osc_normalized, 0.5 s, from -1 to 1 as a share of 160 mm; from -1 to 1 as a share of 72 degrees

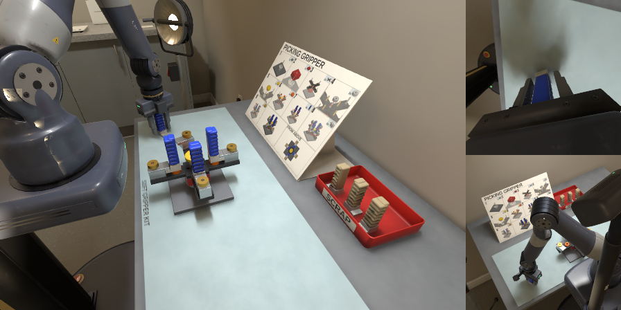R 267 302 32, 0 0 -100, 89 46 1, 44. Base. Camera 293 -478 466, 23 76 -61, 95 -31 -3

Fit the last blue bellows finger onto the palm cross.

[-0.001, 0.002, 0.000, 0.000, 0.000, 0.000, 0.64, 0.000, 0.000, 0.000]
